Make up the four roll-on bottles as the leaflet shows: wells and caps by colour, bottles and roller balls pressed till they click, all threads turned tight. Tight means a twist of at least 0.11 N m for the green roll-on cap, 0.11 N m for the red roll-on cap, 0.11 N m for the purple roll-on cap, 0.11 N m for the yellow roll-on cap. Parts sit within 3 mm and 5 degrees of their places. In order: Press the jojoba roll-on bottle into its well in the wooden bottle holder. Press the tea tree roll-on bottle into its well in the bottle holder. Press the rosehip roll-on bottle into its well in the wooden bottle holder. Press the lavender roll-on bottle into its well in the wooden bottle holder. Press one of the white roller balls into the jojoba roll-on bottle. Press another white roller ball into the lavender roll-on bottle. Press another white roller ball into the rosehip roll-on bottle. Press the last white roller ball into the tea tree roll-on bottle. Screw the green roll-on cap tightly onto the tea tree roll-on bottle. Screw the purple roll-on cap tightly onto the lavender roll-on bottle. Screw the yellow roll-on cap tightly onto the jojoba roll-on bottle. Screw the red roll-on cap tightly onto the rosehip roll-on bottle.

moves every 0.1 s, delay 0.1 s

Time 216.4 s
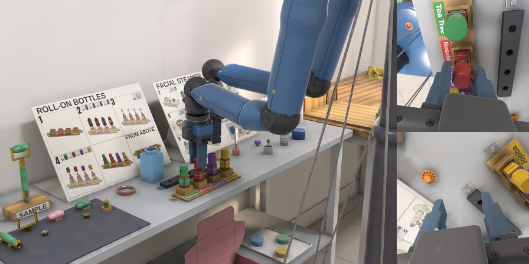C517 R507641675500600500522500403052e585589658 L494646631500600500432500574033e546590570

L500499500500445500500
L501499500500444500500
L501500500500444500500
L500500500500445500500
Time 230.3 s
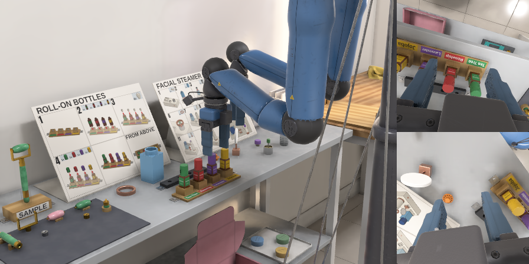C517 R527629682500600500522500403052e599591655 L507630615500600500439500421070e557591556

done
